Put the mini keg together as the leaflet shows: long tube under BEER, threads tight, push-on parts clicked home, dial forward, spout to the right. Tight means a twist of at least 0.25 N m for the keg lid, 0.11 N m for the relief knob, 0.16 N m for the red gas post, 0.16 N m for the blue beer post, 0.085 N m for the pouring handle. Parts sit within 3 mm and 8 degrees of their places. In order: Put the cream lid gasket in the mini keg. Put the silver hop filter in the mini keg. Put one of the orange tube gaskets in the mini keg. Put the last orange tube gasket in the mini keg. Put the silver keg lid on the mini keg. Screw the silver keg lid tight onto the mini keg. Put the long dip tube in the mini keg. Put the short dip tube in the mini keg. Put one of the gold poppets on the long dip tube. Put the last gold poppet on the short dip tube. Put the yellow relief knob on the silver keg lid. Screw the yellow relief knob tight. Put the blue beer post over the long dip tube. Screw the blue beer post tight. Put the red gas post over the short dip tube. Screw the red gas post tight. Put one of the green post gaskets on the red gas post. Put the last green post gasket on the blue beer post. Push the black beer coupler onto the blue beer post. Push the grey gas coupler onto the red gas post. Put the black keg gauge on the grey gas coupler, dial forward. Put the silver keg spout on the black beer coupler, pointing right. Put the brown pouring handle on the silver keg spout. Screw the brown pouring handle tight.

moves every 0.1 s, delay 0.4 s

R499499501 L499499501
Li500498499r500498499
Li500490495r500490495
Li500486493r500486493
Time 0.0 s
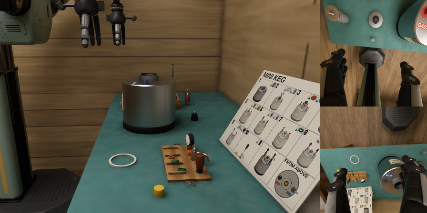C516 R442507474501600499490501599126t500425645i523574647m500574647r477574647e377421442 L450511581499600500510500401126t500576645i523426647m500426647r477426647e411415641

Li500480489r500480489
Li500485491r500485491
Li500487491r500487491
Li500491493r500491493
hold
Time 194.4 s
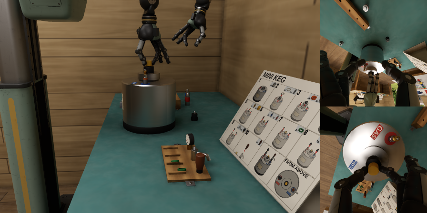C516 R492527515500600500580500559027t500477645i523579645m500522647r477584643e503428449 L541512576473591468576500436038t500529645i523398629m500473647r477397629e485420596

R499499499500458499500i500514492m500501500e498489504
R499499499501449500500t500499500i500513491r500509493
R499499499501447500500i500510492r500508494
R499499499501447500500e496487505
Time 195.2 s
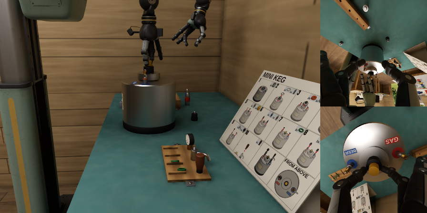C516 R492528516500600500500500600031t500475645i523599632m500524647r477601630e502421451 L541512576473591468576500436038t500529645i523398629m500473647r477397629e485420596

R499499499501448500500
R499499498501448500500i500504496r500503497e495488506
R499499498500448500500i500502498
R499499499500447500500
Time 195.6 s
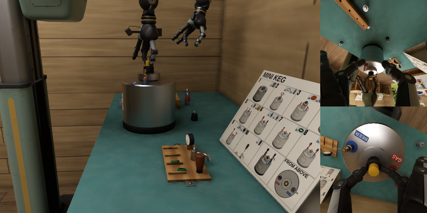C516 R492527516500600500428500570032t500475645i523599632m500524647r477600631e500416454 L541512576473591468576500436038t500529645i523398629m500473647r477397629e485419596

R499499499501448500500e494488506
R499499498501448500500
R500498498501448500500
R499498499501447500500e492487508
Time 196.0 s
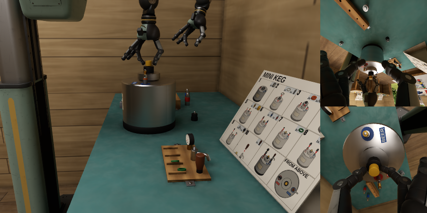C516 R492527515500600499400500497032t500475645i523602629m500524647r477600631e497410456 L541512576473591468576500435038t500529645i523398629m500473647r477397629e485419596

R499499499500448500500
R499499499500448500500
R499499499501448500500t500502500m500498500r500502498
R499499498501448500500t500505500m500495500e492489508
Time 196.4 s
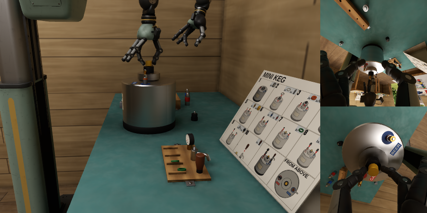C516 R492527515500600500426500433032t500475645i523602629m500524647r477600631e494404460 L541512576473591468576500436038t500529645i523398629m500473647r477397629e485420596

R500499499501451500500m500495500
R499499499500469500500t500501500m500495500e499499502
R499500498500490500500t500499500m500495500
R499500498m500495500
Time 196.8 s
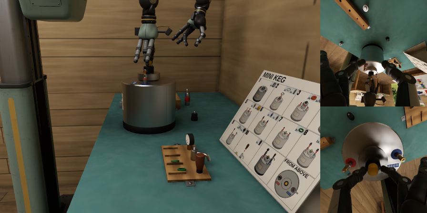C516 R492527515500600500506500400029t500476645i523603629m500522647r477600632e490399464 L541512576473591468576500436038t500529645i523398629m500473647r477397629e485420596

R499499498500504500500t500504499m500497499
R499499499500522500500t500511497i500496503m500490496r500501499e508511492
R499500500500542500500t500516495i500494505m500482492r500497502
R499500499500551500500t500517494i500494505m500479491r500494504
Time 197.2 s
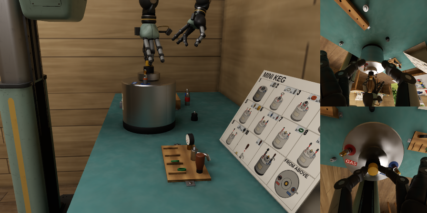C516 R492527515500600500533500406024t500476645i523603629m500517647r477600632e490399464 L541512576473591468576500436038t500529645i523398629m500473647r477397629e485420596

R499499499500553500500t500516494i500494505m500478490r500494505
R499499499499552500500i500494505r500496503e507512494
R499500499499552500500i500493505
R499500499499553499500i500493504r500498501
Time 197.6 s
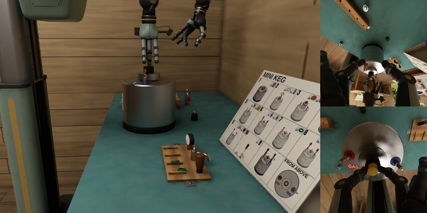C516 R492527515500600500490500401020t500478645i523599632m500516646r477596635e494404460 L541512576473591468576500436038t500529645i523398629m500473647r477397629e485420596

R499499499500553499500i500493504e506513494
R500499499500552500500i500493504
R500500499500552500500i500493504r500497502
R500500499499552500500i500493504r500496503e505513496
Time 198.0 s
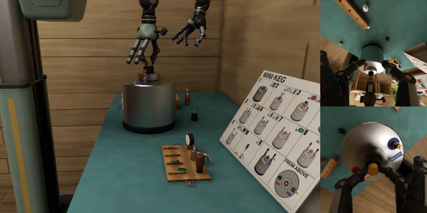C516 R491527515500600500422500438020t500479645i523591638m500516646r477590639e497410456 L541512576473591468576500436038t500529645i523398629m500473647r477397629e485420596

R500499499499553500500
R500499499499552499500i500496501r500499500
R500500499500553499500r500503498e503509497
R500500499500553500500e502506497
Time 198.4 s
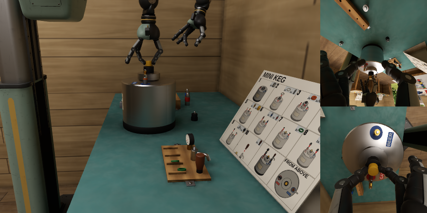C516 R491527516500600500401500513020t500479645i523583643m500517646r477588641e499415454 L541512576473591468576500436038t500529645i523398629m500473647r477397629e485420596

R500499499500552500500
R501499499499552500500e503511497
R501500498499552500500
R500500498499553499500
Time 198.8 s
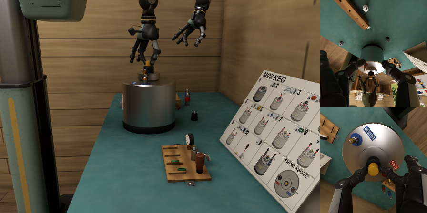C516 R491527516500600500449500586020t500480644i523578645m500517646r477585642e501419452 L541512576473591468576500436038t500529645i523398629m500473647r477397629e485420596

R500500498499553499500e503511497
R501499498500552500500
R500500498500549500500
R500500498499530500500
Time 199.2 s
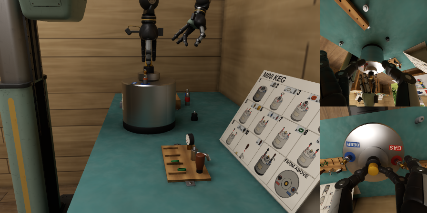C516 R492527516500600500517500599020t500480644i523578644m500517646r477587641e502425450 L541512576473591468576500436038t500529645i523398629m500473647r477397629e485420596

R500499498499510500500
hold
hold
Rt500511496m500482493r500501499
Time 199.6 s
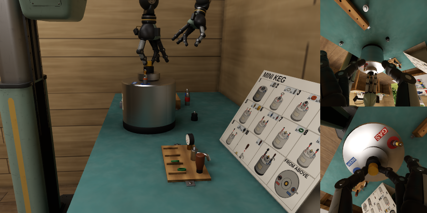C516 R492527516500600500580500560020t500479645i523578644m500517646r477587641e503429449 L541512576473591468576500436038t500529645i523398629m500473647r477397629e485420596

Rt500504499m500494498r500501500
Rt500499500m500501500
Rr500501499
Rt500499500
Rm500501500r500499501
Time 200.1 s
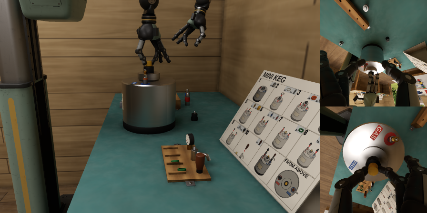C516 R492527516500600500581500559021t500479645i523578644m500517646r477586642e503429449 L541512576473591468576500436038t500529645i523398629m500473647r477397629e485419596

Rt500497500i500503499m500503500r500501500
Rt500496500m500505500
Rm500503500r500502499
Rt500499500i500511494m500503500r500507495
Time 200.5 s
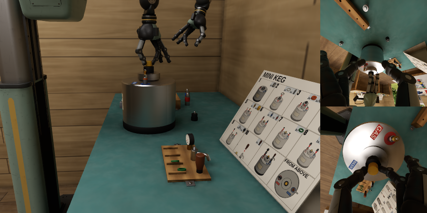C516 R492527516500600499581500559025t500477645i523578644m500519647r477587641e503429449 L542512576473591468576500436038t500529645i523398629m500473647r477397629e485419596

R499500499501496500500i500516491m500501500r500509493e499497500
R499500499501478500500i500516490r500507495e499494500
R498499499501458500500i500512491r500508493
R498499499500449500500r500508493e498489504
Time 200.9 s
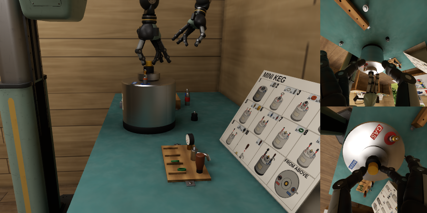C516 R492527516500600500580500560032t500474645i523585641m500523647r477590639e503429449 L541512576473591468576500436038t500529645i523398629m500473647r477397629e485419596

R498499499500448500500i500507494r500504496
R499499499501448500500r500505495
R499499499501447500500i500504496e496487505
R499499498500447500500i500502498
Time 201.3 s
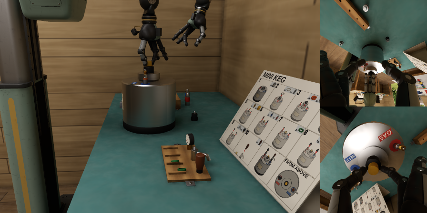C516 R492527516500600500530500595032t500474645i523597634m500523647r477597634e502425450 L541512576473591468576500436038t500529645i523398629m500473647r477397629e485419596

R498499499501447500500
R498499499501448500500e496489505
R499499498501448500500
R499499498500448500500
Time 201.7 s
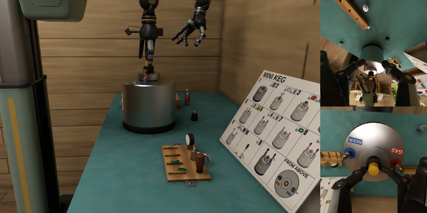C516 R492527516500600500461500592032t500474645i523602630m500523647r477597634e501420452 L541512576473591468576500436038t500529645i523398629m500473647r477397629e485420596

R499500498500448500500e495487507
R499499499501448500500
R499499499501448500500
R499499498501448500500e494488506
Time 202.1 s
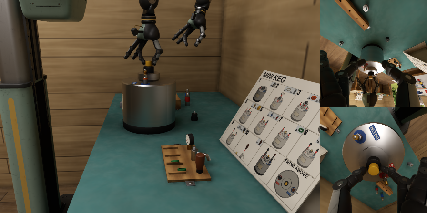C516 R491527515500600499404500526032t500474645i523603629m500523647r477598634e499415454 L541512576473591468576500436038t500529645i523398629m500473647r477397629e485420596

R499499498501447500500
R500499499500447500500
R500499499500448500500e493488509
R499500499501447500500
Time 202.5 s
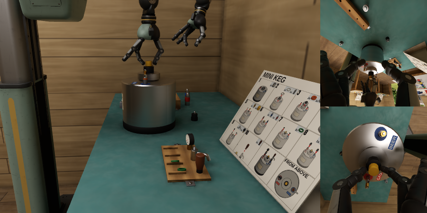C516 R491527515500600500409500459032t500474645i523603629m500523647r477598634e497409457 L541512576473591468576500436038t500529645i523398629m500473647r477397629e485420596

R499499499501448500500t500502500m500498500
R499499499501448500500t500505500m500495500e491489509
R499499498501452500500t500505500m500495500
R499499498500470500500t500505500m500495500
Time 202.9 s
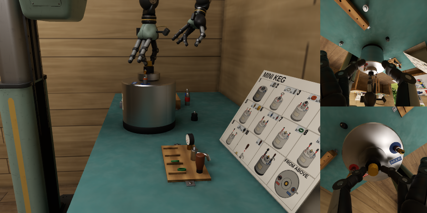C516 R492527515500600500467500406032t500474645i523603629m500523647r477598634e493403461 L541512576473591468576500436038t500529645i523398629m500473647r477397629e485419596

R499499499500489500500t500500499m500495500
Rm500495500
R499500498500504500500t500504499m500495498
R499500498500523500500t500511497i500496504m500488495r500503498
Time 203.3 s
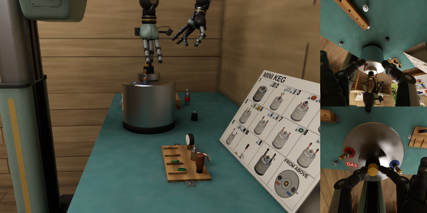C516 R492527515500600500532500405024t500477645i523603629m500519647r477598634e490399464 L541512576473591468576500436038t500529645i523398629m500473647r477397629e485420596

R498499499500542500500t500517495i500494505m500481491r500499501e508510492
R498499499500551500500t500518494i500494505m500479491r500496503
R499500499500552500500i500494505r500493505
R499500499499553500500i500494505r500493505e508513493
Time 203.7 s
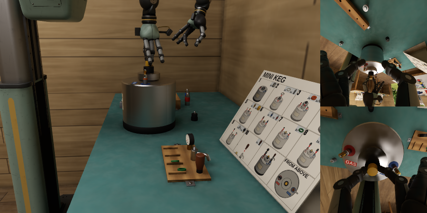C516 R492527515500600500510500400021t500478645i523601630m500516646r477598633e491400463 L541512576473591468576500436038t500529645i523398629m500473647r477397629e485420596

R499499499499552500500i500494505r500493504
R499500500500553499500i500494504m500479490r500493504
R499500500500552499500r500493504e507513494
R499499500500552500500t500515494i500497502m500478490r500493504
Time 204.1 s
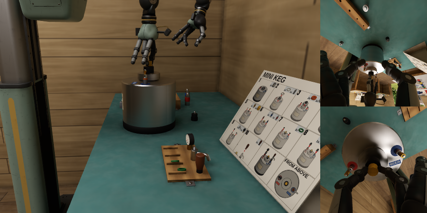C516 R492527515500600500444500417020t500479645i523595635m500516646r477592637e494405459 L541512576473591468576500436038t500529645i523398629m500473647r477397629e485420596

R499500500500553500500i500496503r500493503
R500500500499553500500e506513494
R500499500499552500500t500514495i500498501r500496502
R500500500499552499500i500502499
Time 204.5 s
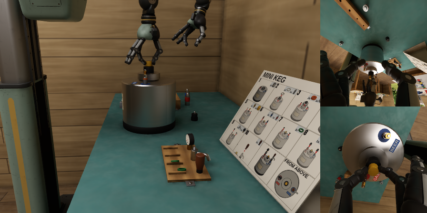C516 R491527515500600500400500493020t500480645i523589640m500517646r477583643e498411456 L541512576473591468576500436038t500529645i523398629m500473647r477397629e485420596

R500500500500553499500e505514494
R501500499500553499500
R501500499500553500500e503512497
R501500499499553500500
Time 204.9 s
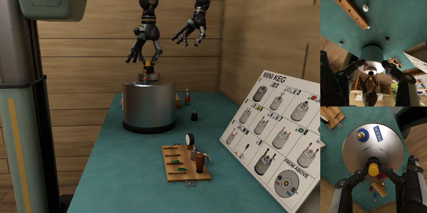C516 R491527516500600499419500559020t500480644i523585643m500517646r477579645e500417454 L541512576473591468576500436038t500529645i523398629m500473647r477397629e485420596

R501500499499552500500
R501500499499553499500
R501500498500553499500e502511497
R501500498500552499500
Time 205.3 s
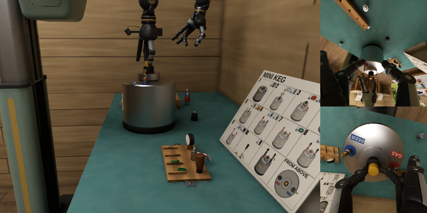C516 R491527516500600500496500600020t500480645i523588641m500517646r477578645e502422451 L541512576473591468576500436038t500529645i523398629m500473647r477397629e485420596

R501500498499549500500
R501500498499531500500
R500500498500511500500
hold
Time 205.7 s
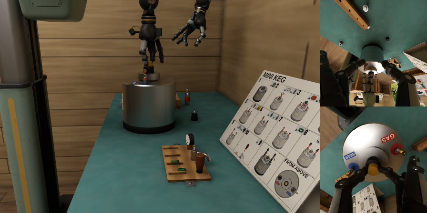C516 R492527516500600500561500579020t500480645i523588641m500517646r477578645e503427450 L541512576473591468576500436038t500529645i523398629m500473647r477397629e485420596

hold
Rt500511496i500501499m500483493
Rt500504499i500501500m500494498
Rt500499500m500501500
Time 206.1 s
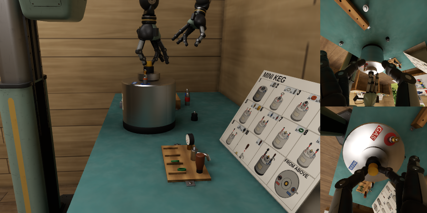C516 R492527516500600500581500559020t500479645i523587641m500517646r477578645e503430449 L541512576473591468576500436038t500529645i523398629m500473647r477397629e485420596

Ri500501499
Rt500499500
Rm500501500
Rt500497500m500503500
Rt500496500m500504500
R499499499m500503500
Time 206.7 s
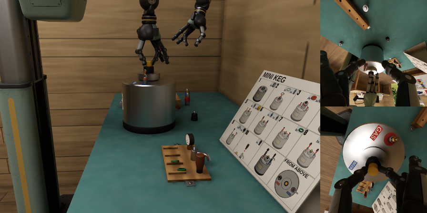C516 R492527516500600500581500559024t500477645i523587641m500519646r477578645e503430449 L541512576473591468576500436038t500529645i523398629m500473647r477397629e485420596

Rt500499500i500505497m500502500r500509495
R499499499500496500500i500510493r500514492
R499499499500478500500i500510492m500501500r500516491e499493502
R498499499501458500500i500506495r500515490
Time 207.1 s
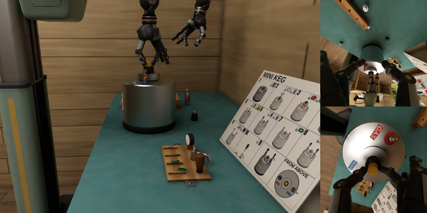C516 R492528516500600500581500559030t500474645i523587641m500522646r477578645e503430449 L541512576473591468576500436038t500529645i523398629m500473647r477397629e485420596

R498499499501449500500i500504497m500501500r500511492
R498500499501448500500e497488505
R499500499500447500500
R499499499500448500500i500504496r500503497
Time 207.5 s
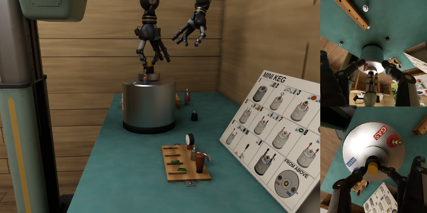C516 R492527516500600500557500582031t500474645i523595636m500523646r477595635e503427450 L542512576473591468576500436038t500529645i523398629m500473647r477397629e485419596

R498499499501448500500i500504496
R498499498501447500500r500502498e496487503
R499499498501448500500r500504497
R499499499501448500500i500507494
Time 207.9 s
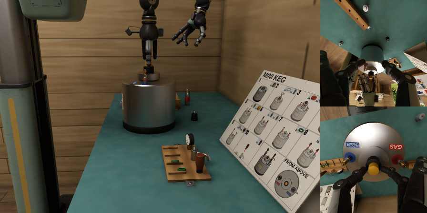C516 R492528516500600499471500596032t500474645i523598633m500524646r477601631e502422452 L541512576473591468576500436038t500529645i523398629m500473647r477397629e485419596

R498499499501447500500r500502498e495486506
R499499498500447500500i500504496
R499499498500447500500
R499500499501448500500
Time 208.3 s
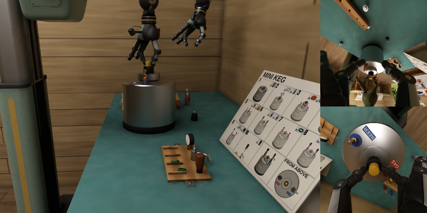C516 R492527516500600500416500554032t500474645i523598633m500524646r477602630e500417453 L541512576473591468576500436038t500529645i523398629m500473647r477397629e485420596

R500499498501448500500e494488506
R499499498501448500500
R499499499501448500500
R499499499501447500500e493488509
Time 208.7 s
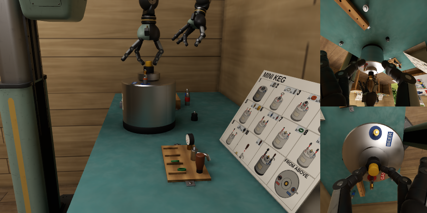C516 R492528516500600500403500477032t500474645i523602629m500524646r477603629e497411456 L541512576473591468576500436038t500529645i523398629m500473647r477397629e485420596

R500499499501448500500
R500499499501448500500t500503500m500499500
R499500499500448500500t500506500m500495500e491489511
R499499498500451500500
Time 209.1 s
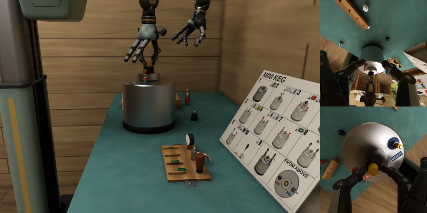C516 R492527515500600500458500409032t500474645i523602629m500524646r477603629e494405460 L541512576473591468576500435038t500529645i523398629m500473647r477397629e485419596

R499499498501470500500t500503500m500495500
R498499498501490500500t500500499m500495500
Rm500495500
R499500498500504500500m500498500
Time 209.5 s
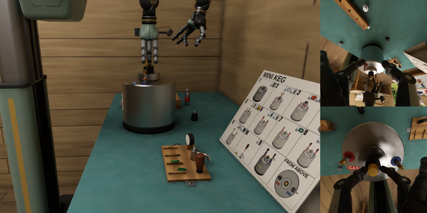C516 R492527516500600500529500404025t500477646i523602629m500520646r477603629e490400464 L541512576473591468576500436038t500529645i523398629m500473647r477397629e485420596

R499500499500522500500t500509498i500499502m500493498r500498502
R498499499499542500500t500515496i500496504m500486494r500494505
R498499499499551500500t500519494i500494505m500479491e508512493
R498500499500553500500t500517494i500494505m500479490r500494505
